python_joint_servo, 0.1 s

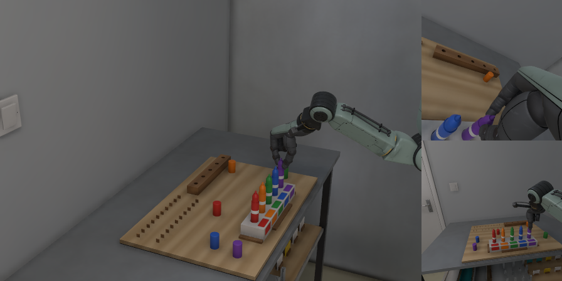R joints -35 -5 125 -32 -92 43, 475 150 141, 6 -4 -100, 95 -32 7, 4, tips 21 39 148, 21 71 150, 8 54 75, -14 51 68. Torso joints 700. Base. Camera -293 1582 899, 54 -74 -39, -81 -59 0
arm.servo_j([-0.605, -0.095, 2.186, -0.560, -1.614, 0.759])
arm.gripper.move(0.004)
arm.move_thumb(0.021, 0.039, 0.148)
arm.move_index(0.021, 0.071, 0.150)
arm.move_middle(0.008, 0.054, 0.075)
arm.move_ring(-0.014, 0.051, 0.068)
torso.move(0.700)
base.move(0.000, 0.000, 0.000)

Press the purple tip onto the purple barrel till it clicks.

arm.servo_j([-0.605, -0.092, 2.189, -0.561, -1.621, 0.754])
arm.gripper.move(0.000)
arm.move_thumb(0.023, 0.053, 0.144)
arm.move_index(0.024, 0.057, 0.145)
arm.move_middle(0.008, 0.054, 0.076)
